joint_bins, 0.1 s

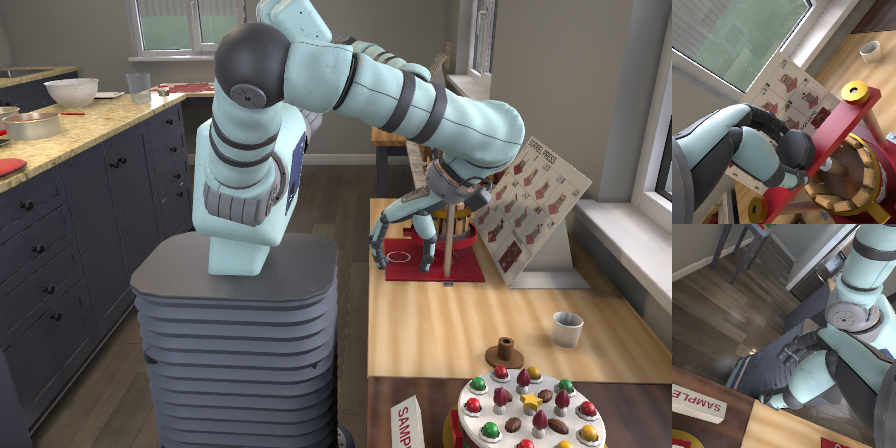R joints -6 139 6 105 -72 124 -16, 319 -378 298, 0 0 -100, -97 25 0, 44, tips 13 11 105, 20 67 106, 6 68 106. L joints 128 93 -107 133 -121 68 -134, 457 232 278, 0 0 -100, -99 14 0, 45, tips 11 -7 104, 20 -66 105, 5 -63 105. Torso joints 203. Base. Camera 281 -1034 629, -8 92 -39, 100 7 -2

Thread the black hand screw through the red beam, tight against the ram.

128 128 128 128 128 128 128 139 128 128 128 128 128 128 128 128 128 130 128 130 126 132 130 124 157 128 129 128 128 126 128 128 126 128 128 128 128 128
